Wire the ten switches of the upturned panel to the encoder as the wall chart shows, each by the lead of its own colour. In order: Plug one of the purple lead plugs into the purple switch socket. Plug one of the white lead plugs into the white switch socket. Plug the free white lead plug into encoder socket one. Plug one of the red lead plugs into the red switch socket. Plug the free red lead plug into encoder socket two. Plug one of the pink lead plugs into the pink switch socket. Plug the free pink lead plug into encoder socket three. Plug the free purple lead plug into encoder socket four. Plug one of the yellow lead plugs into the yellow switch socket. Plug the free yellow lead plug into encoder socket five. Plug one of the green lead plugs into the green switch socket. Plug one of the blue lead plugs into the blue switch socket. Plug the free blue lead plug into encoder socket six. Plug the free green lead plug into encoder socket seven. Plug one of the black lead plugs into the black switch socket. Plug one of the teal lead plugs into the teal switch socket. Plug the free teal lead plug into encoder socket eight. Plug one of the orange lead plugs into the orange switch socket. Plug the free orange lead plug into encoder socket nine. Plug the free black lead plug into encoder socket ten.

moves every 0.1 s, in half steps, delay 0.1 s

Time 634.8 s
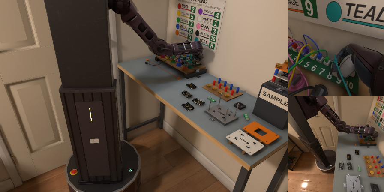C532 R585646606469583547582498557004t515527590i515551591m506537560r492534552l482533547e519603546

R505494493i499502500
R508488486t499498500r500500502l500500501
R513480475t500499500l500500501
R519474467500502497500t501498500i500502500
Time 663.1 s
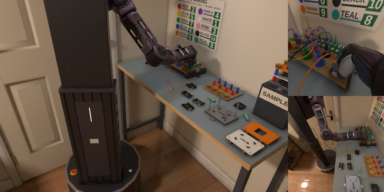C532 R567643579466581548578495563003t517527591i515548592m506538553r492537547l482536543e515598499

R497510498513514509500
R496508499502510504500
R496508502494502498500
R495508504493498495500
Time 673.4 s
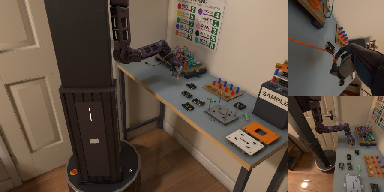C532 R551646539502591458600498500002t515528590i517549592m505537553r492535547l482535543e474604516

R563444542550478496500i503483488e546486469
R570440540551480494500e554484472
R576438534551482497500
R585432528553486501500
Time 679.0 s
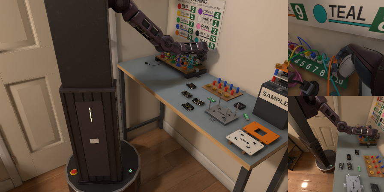C532 R589644600463579548581503559003t515527590i517548591m505537553r492536546l482535543e527596538

R496506502495500497500t501516493i502485490
Rt501517492i503484489
hold
hold
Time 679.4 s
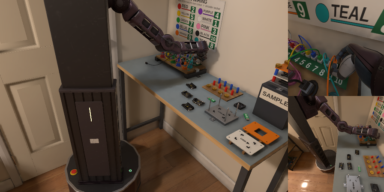C532 R589645600464581546580502560003t516527590i516549591m505537553r492536546l482535543e527596538

R496506499500504500500
R496508499501508498500
R494508501495506494500
R492508504486500488500
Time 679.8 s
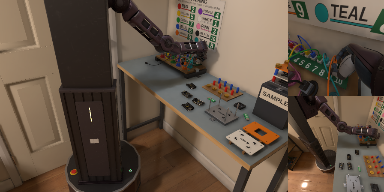C532 R589645600465581547582502558003t516527590i516549591m505537553r492536546l482535543e526597537

R494508505484494488500
R495510504489492495500
R496510499502496504500
R497512498515502510500
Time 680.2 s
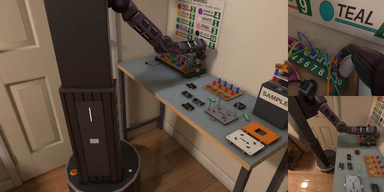C532 R589645601470587540580501559003t516527590i516549591m505537553r492536546l482535543e526597537

R498512496518510513500
R495512497515514510500
R494510501503510502500
R493508503494502498500
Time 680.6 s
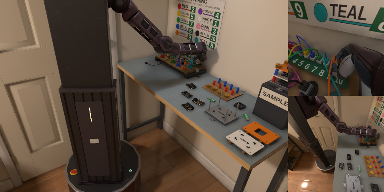C532 R589645600467580550583500555003t516527590i516549591m505537553r492536546l482535543e525598537

R493508503492498497500
hold
hold
R493508503497500498500t501523487i504480484
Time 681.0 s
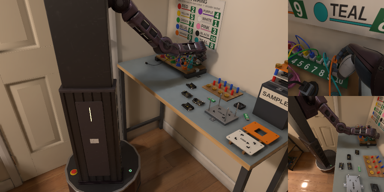C532 R589645600468582548584500555003t516527590i516549591m505537553r492536546l482535543e525599536

R493508503493498495500t502524485i505479482
R493508503487494491500t502525485i505478482
R494508505480490486500
R494510505481490489500
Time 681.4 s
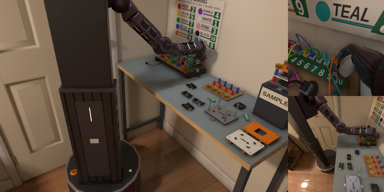C532 R589645600471585544583499556003t516527590i516549591m505537553r492536546l482535543e525599536

R495510504487490494500
R497512500502496504500
R497512498515502510500
R497512498518510513500
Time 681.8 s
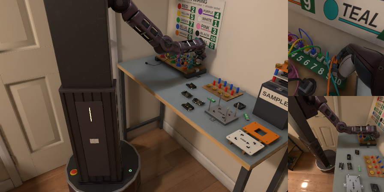C532 R588645601472589537579500561003t516527590i515549591m505537553r492536546l482535543e526598536

R497514498513514509500
R496512499502510504500
R493512503494502498500
R493512503492498497500
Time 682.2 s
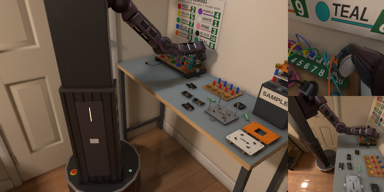C532 R589645600470583547584499555003t516527590i516549591m505537553r492536546l482535543e525599536

hold
hold
hold
hold
